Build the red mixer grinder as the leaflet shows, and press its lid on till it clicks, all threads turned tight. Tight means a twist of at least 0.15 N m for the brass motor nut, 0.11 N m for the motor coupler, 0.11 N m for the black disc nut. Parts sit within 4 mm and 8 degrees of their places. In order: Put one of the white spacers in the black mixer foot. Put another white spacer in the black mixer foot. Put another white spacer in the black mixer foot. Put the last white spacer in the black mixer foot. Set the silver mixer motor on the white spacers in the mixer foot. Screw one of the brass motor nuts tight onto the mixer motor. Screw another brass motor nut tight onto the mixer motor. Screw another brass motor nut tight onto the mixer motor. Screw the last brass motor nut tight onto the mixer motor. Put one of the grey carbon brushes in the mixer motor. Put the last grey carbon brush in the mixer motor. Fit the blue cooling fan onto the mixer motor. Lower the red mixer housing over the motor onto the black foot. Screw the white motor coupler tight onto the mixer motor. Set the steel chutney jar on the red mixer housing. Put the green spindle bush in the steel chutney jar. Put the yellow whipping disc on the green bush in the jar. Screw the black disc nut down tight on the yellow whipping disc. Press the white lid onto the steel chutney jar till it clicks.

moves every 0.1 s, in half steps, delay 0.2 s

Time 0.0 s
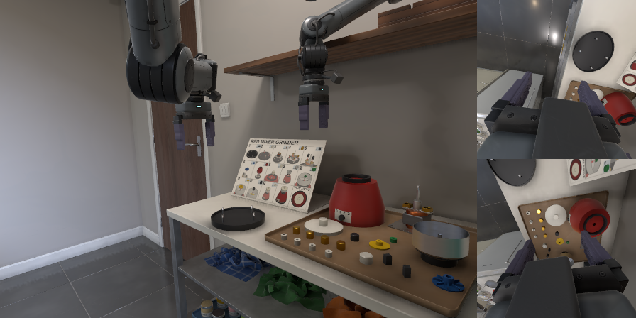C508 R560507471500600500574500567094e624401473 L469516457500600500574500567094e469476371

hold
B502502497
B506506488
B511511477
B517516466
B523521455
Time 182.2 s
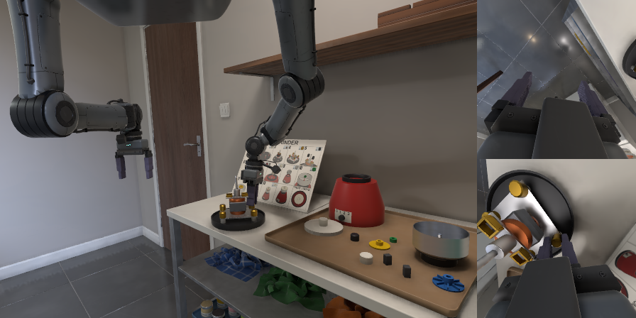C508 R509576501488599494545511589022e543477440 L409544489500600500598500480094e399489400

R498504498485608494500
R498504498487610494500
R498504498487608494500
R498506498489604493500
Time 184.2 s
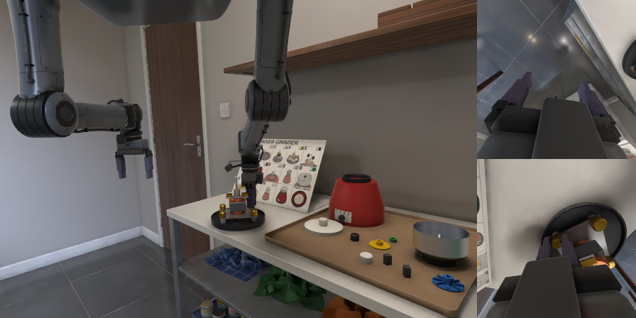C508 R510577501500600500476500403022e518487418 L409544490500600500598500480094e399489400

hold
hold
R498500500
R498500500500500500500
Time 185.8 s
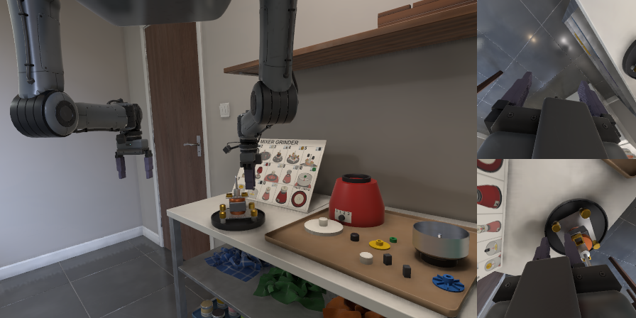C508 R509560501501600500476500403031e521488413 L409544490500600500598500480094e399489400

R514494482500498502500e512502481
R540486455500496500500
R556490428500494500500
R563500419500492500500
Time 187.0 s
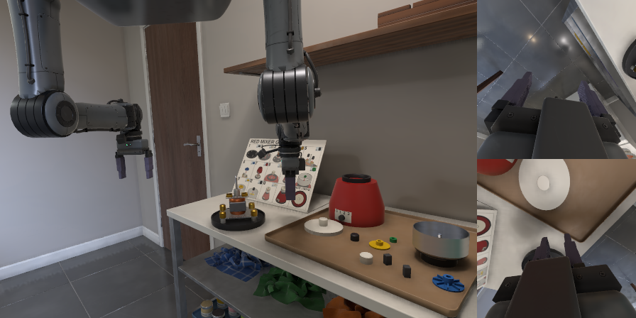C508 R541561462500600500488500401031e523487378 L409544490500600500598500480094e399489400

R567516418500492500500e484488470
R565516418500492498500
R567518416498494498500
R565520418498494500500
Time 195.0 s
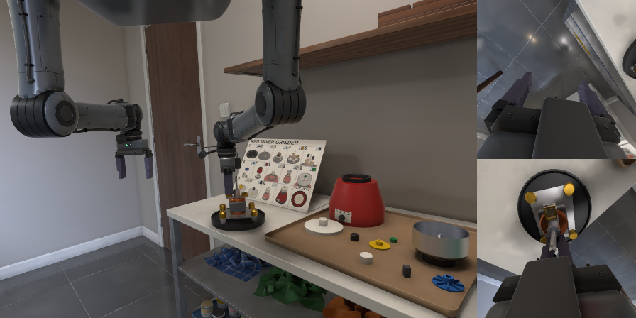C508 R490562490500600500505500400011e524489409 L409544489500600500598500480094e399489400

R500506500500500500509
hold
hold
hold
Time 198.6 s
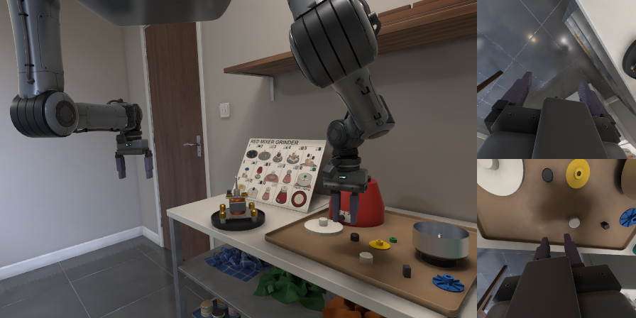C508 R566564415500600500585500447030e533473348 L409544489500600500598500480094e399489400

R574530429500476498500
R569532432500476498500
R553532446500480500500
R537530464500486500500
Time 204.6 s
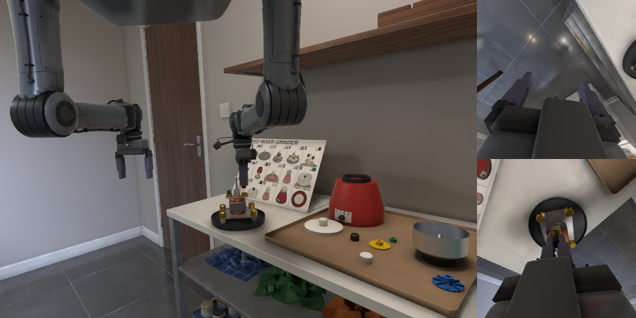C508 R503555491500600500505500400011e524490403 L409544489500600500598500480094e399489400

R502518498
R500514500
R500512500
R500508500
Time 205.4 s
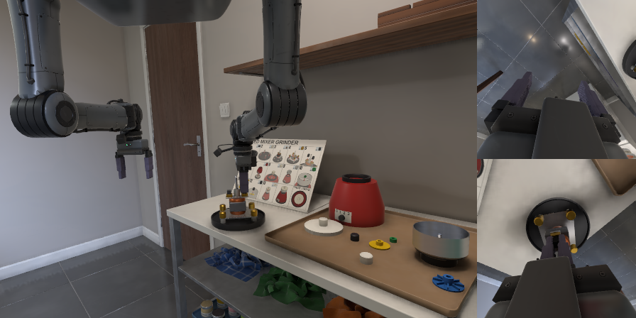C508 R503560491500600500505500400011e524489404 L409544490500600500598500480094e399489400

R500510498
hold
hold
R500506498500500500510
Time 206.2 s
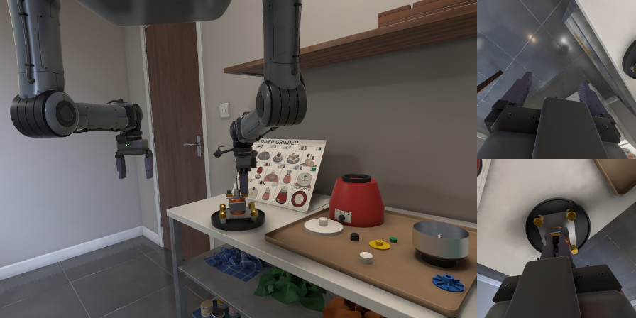C508 R503562491500600500505500400011e524489404 L409544490500600500598500480094e399489400

R500504500
hold
hold
R500482500
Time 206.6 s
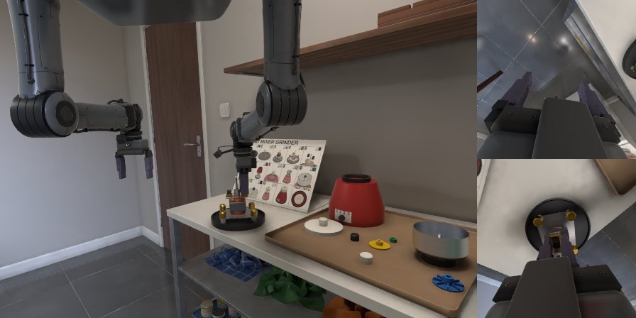C508 R503562491500600500505500400020e524489404 L409544489500600500598500480094e399489400

R500462500
R500470500
R500490500e507500507
Re511500511
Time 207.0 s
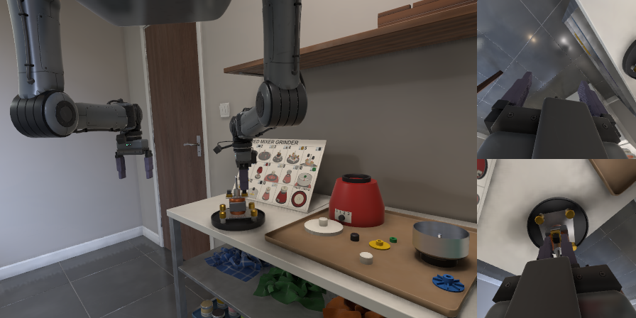C508 R503557491500600500505500400020e524490403 L409544489500600500598500480094e399490400

hold
Re504498513
hold
R509498495500502500516e507498507
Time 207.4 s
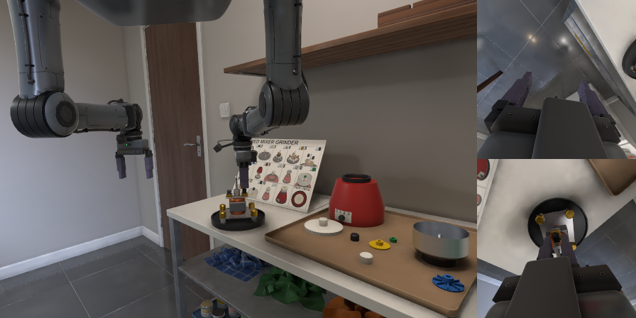C508 R503557490500600500505500400020e525490404 L409544489500600500598500480094e399490400

R528492469500506500500e503502474
R551486446500508500500e498504439
R566492428498510500500e496500421
R572500423500510500500e501496417
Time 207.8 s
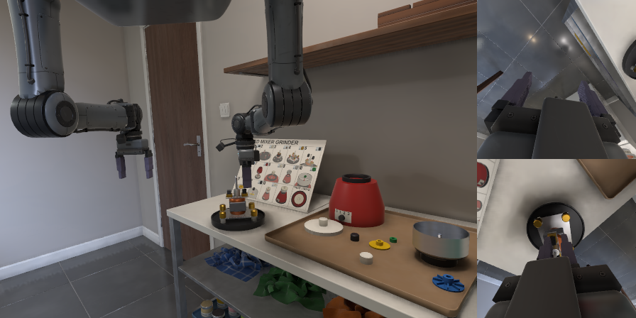C508 R507555486500600501502501400022e527489404 L409544490500600500598500480094e399490400

R574506423500510500500e500492419
R577508421498512500500e496488425
R572506423500512500500e491486430
R574506423500512500500e490484436
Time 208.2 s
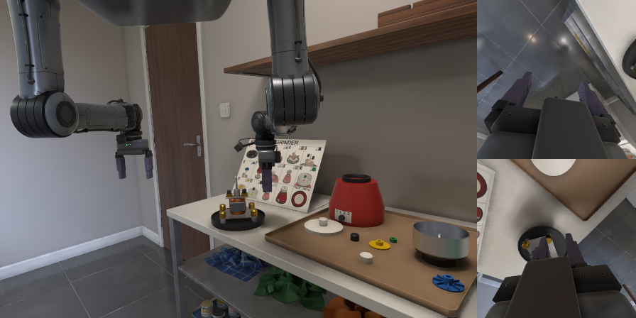C508 R523555469500600500495500400036e526489386 L409544489500600500598500480094e399490400

R575508421500510500500e485484442
R574508423500510500500e482484449
R574510423498512498500e477484459
R574510423498512500500e478486467
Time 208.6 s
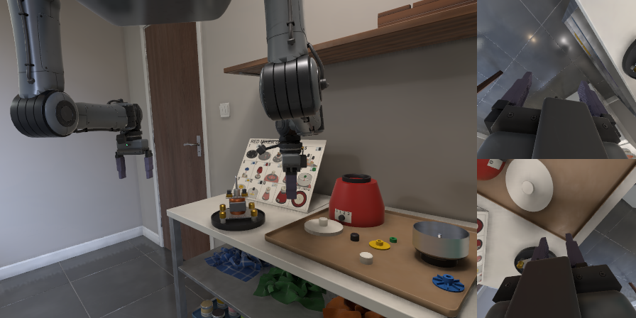C508 R540557452500600501486501401036e523485371 L409544490500600500598500480094e399489400

R574510423500512500500e487488476
R574508423500512500500e495492479
R575508421500510500500
R575508421500510500500
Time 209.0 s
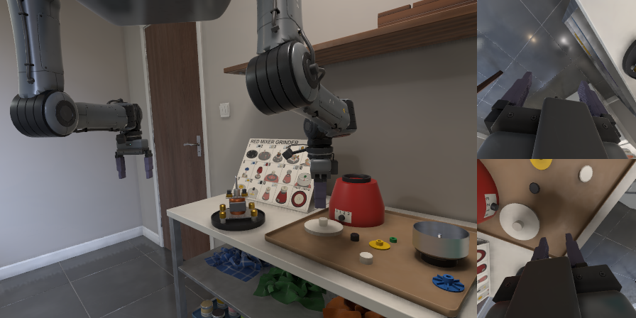C508 R556559435500600500477500403036e519482364 L409544489500600500598500480094e399489400

R574508423498512498500
R574510423498512498500e527494481
R576510423500510500500e535492480
R576508423500510500500e537490483
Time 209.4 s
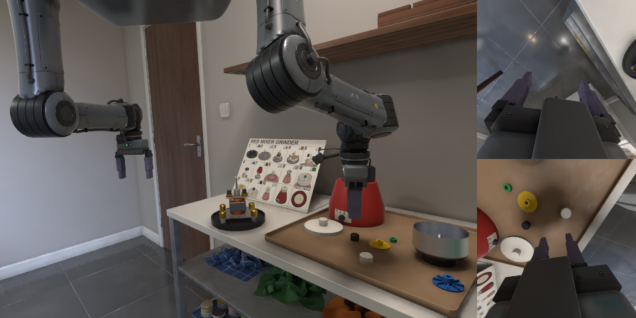C508 R573561417500600500469500405036e519481361 L409544490500600500598500480094e399489400

R574510423500512500500e539488481
R572516423500512500500
R572524423500510500500
R570532428498510500500
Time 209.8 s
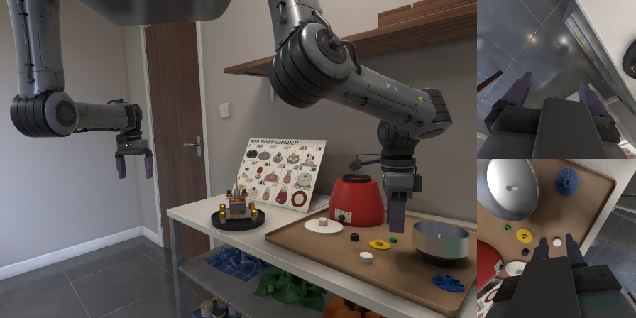C508 R589563400500600500461500408036e527479357 L409544489500600500598500480094e399489400

R560540439498510498500
R544544453500508498500
R521546475
R507540493
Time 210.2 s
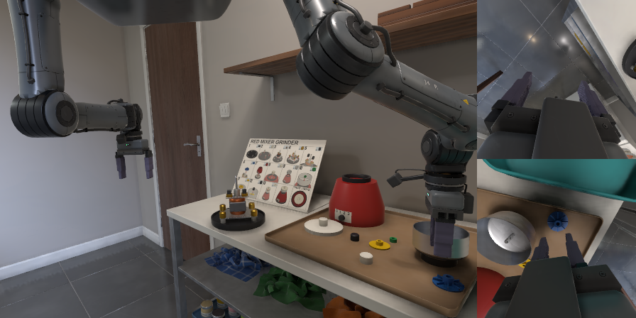C508 R604572384500600500454500411036e539476355 L409544489500600500598500480094e399489400

R498524502
hold
R500500500
hold
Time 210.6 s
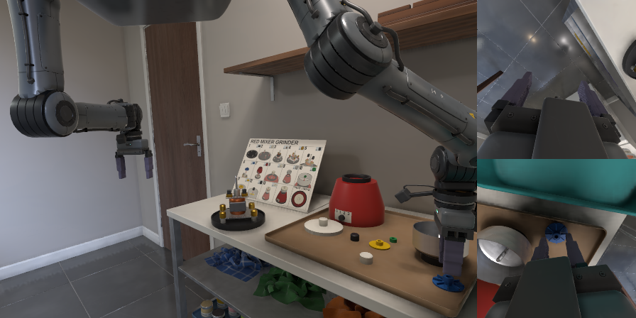C508 R605578383500600500453500412036e541476356 L409544490500600500598500480094e399489400

hold
hold
R500500502
hold
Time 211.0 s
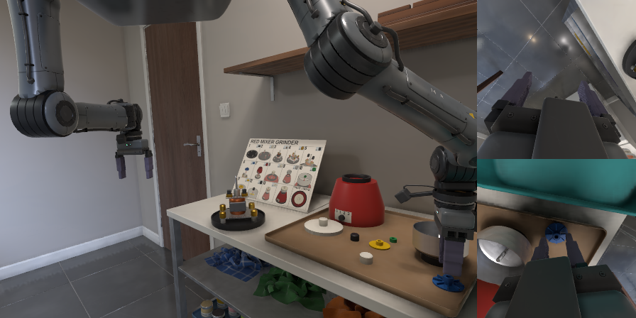C508 R605578383500600500453500412036e541476355 L409544489500600500598500480094e399489400

hold
hold
R500528500500500500496
R500550500500500500476
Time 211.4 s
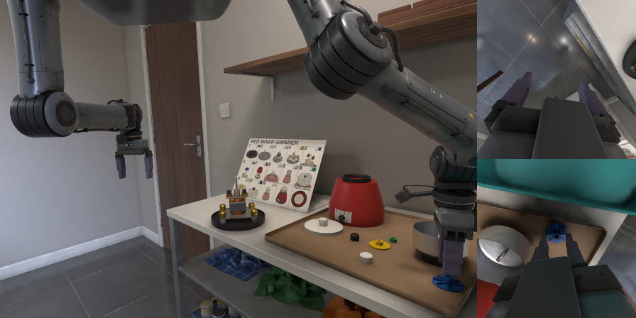C508 R605578384500600500453500412036e541476356 L409544489500600500598500480094e399489400

R500536500
R500512500
hold
hold
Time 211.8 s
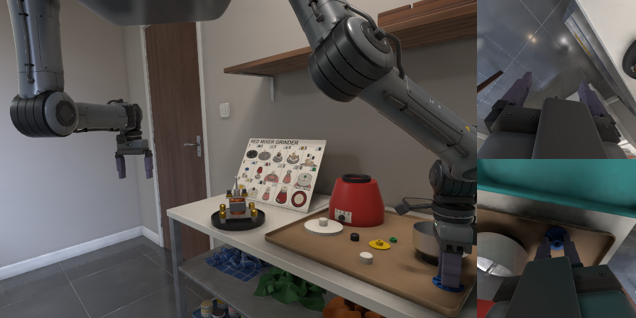C508 R605585384500600500453500412021e543477358 L409544490500600500598500480094e399489400

hold
R500502500500500500495
hold
hold
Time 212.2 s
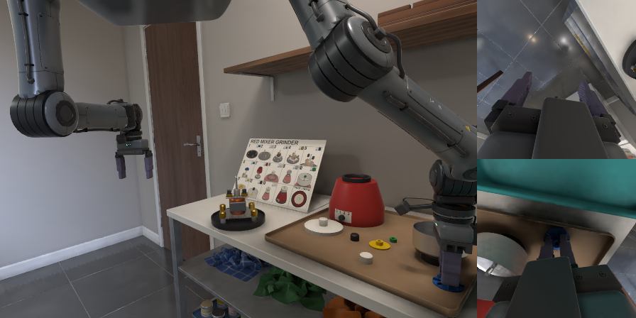C508 R605585384500600500453500412017e543477358 L409544489500600500598500480094e399489400

R500490502
R495476505
R475462523500498500500
R452454544500496500500
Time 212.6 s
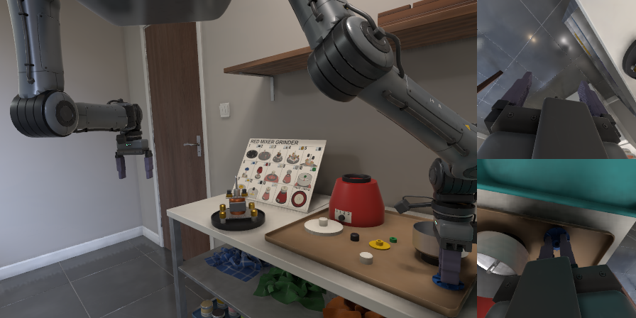C508 R605583384500600500453500412017e542477358 L409544489500600500598500480094e399489400

R436456560500496500500
R429462567500496502500
R426464573500494502500
R428466573500494500500e454508510
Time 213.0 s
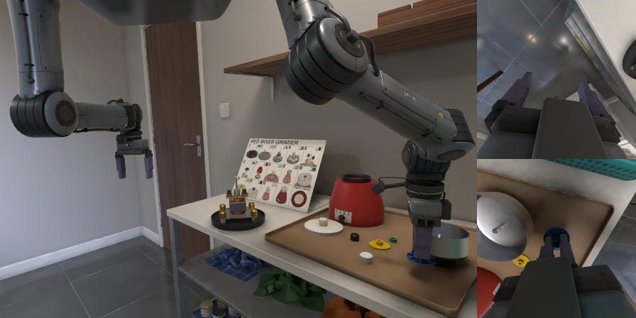C508 R592573396500600500456500410017e530479357 L409544489500600500598500480094e399489400

R426468573500494500500e456506511
R426468571500494500500e456508516
R426468573500494502500e457508521
R426468573500496502500
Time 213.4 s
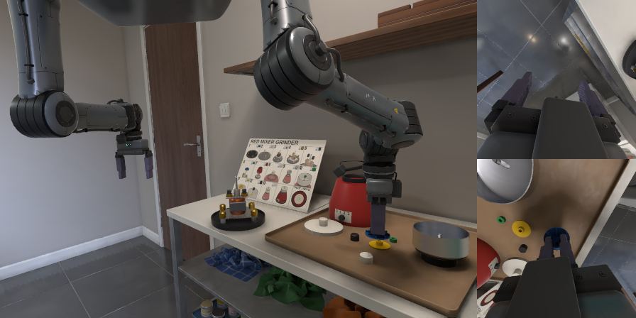C508 R578566410501600500460500408017e522480358 L409544489500600500598500480094e399490400

R428470571500496500500
R426470571500494500500
R426470571502494500500
R426472575502494500500
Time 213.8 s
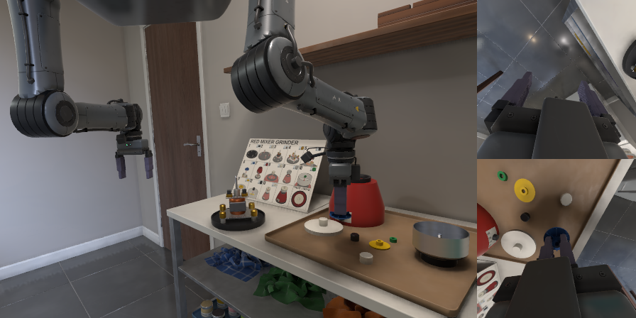C508 R562559426500600499463500407017e513481362 L409544490500600500598500480094e399489400

R426472573500494500500
R426472573500494500500
R426472573500494502500
R426474571500496502500e507518543
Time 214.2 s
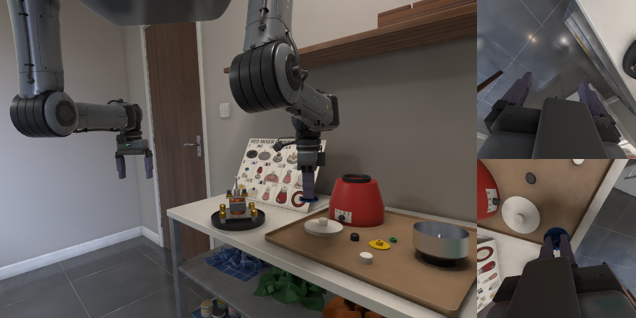C508 R546552442501600500468500405017e512482364 L409544489500600500598500480094e399489400

R424474573500496500500e510520548
R428474573500494500500
R426476573500494502500
R424476575502494502500
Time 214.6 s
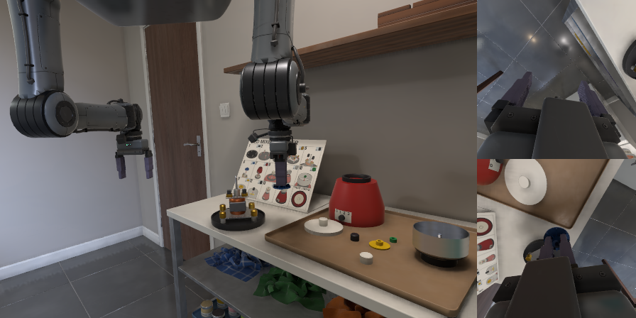C508 R527546460501600500472500404017e515486376 L409544489500600500598500480094e399490400

R426476575502494500500
R426478573500494500500
R424478573500494500500
R426480571
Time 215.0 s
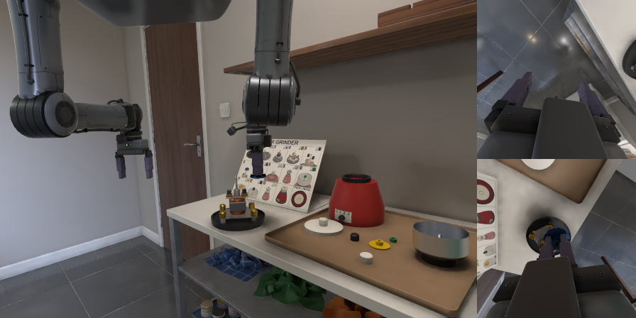C508 R511541477500600500476500403017e516489390 L409544489500600500598500480094e399490400

R442492559500496500500
R458504541500496502500
R479506520
R493502505
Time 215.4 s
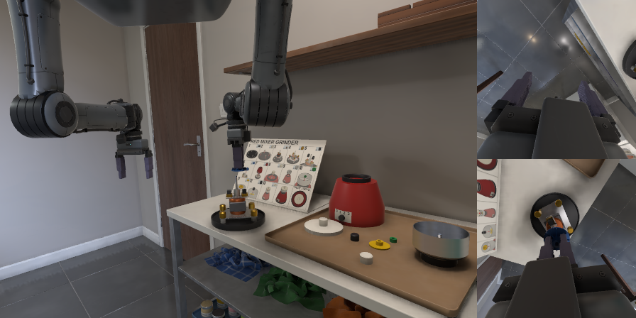C508 R499538489501600500479500402017e515489402 L409544490500600500598500480094e399490400

hold
hold
R498510500
R498522502
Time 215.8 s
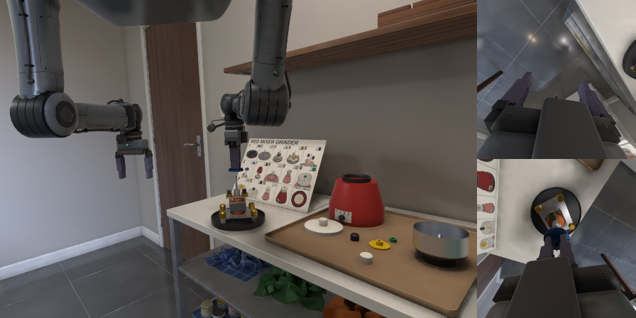C508 R497539490500600500479500402017e515489405 L409544489500600500598500480094e399490400

R500526502
R502524500
R500518500
R498514500
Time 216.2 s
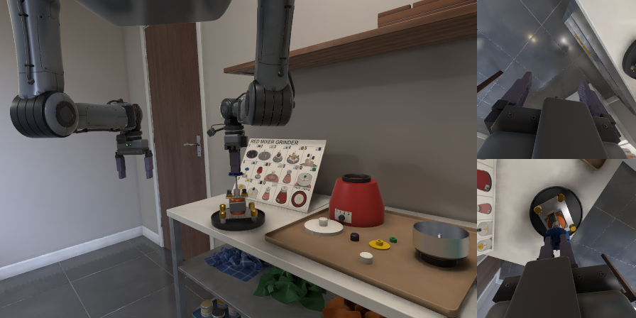C508 R497543491500600500479500402017e517489406 L409544490500600500598500480094e399490400

R498518500
R500520498
R500520498
R500520498
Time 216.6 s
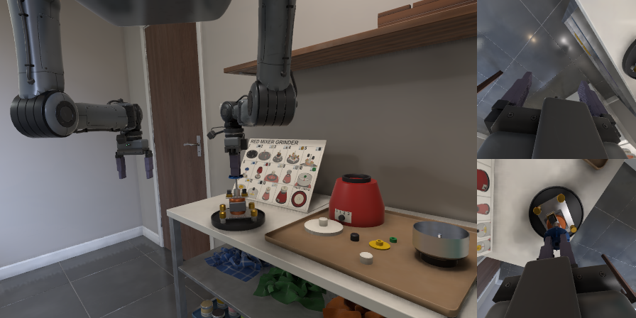C508 R496545491500600500479500402017e519489406 L409544489500600500598500480094e399490400

hold
hold
hold
R500520500
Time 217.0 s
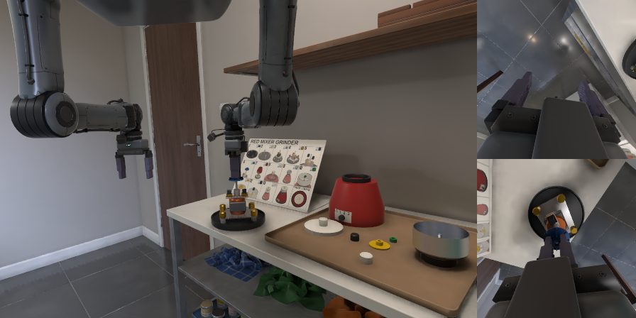C508 R497547491500600500479500402017e520489406 L409544489500600500598500480094e399490400

R500530500
R500532500
R500532500
R500532500
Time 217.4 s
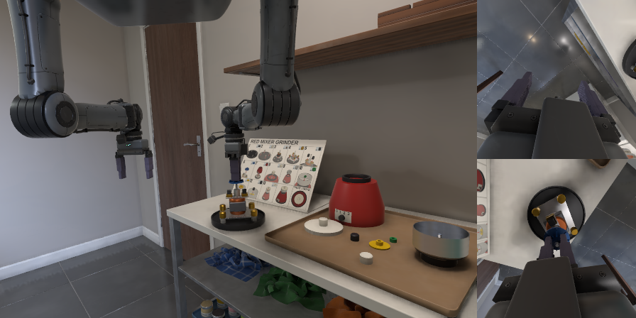C508 R497550491500600499479499402017e521489407 L409544489500600500598500480094e399490400

R500532500
R500526500
R500520500
R500518500
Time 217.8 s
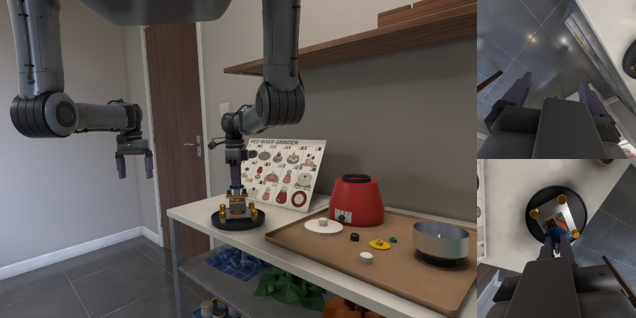C508 R497555491500600499479499402017e524489408 L409544489500600500598500480094e399490400

R500520500
hold
hold
R500512500
